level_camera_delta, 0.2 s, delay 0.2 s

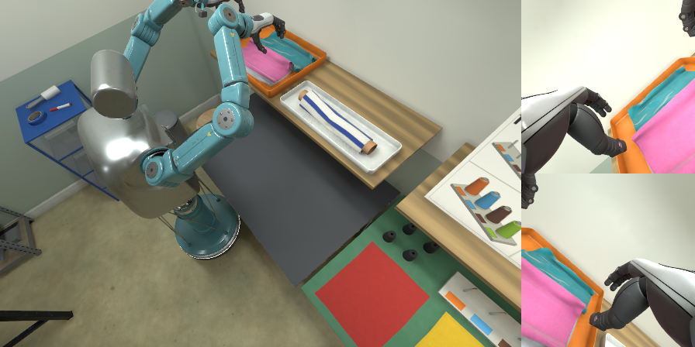R -30 514 825, 29 93 21, 75 -36 56, 59, tips 15 10 124, 21 84 126, 4 84 126. L -171 513 1017, 29 93 21, -75 36 -55, 59, tips 15 -10 125, 21 -84 125, 4 -85 126. Base. Camera 1073, -11 86 50, 99 13 0

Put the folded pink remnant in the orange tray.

R458487460502500499505t500496500i500504500m500504500 L450488471501500498505t501504500i500496500m500496500
